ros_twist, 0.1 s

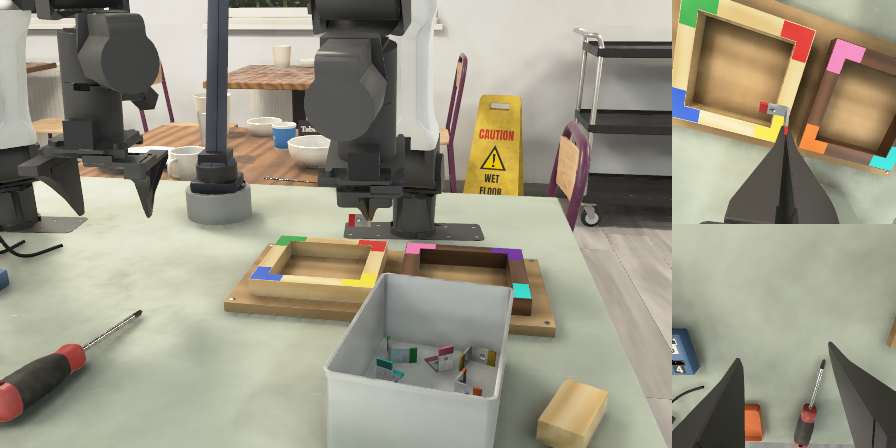R 268 -51 901, 4 -4 -100, -8 100 -4, 75. L 284 242 907, -21 1 -98, 2 100 1, 1. Camera 966 257 1133, -94 -7 -34, -7 100 -1

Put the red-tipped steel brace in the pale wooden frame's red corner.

right_twist: {linear: {x: 0.000, y: 0.000, z: 0.000}, angular: {x: 0.00, y: 0.00, z: 0.00}}
right_gripper: {position: 0.075}
left_twist: {linear: {x: -0.139, y: -0.051, z: -0.114}, angular: {x: 0.01, y: 0.55, z: -0.22}}
left_gripper: {position: 0.000}
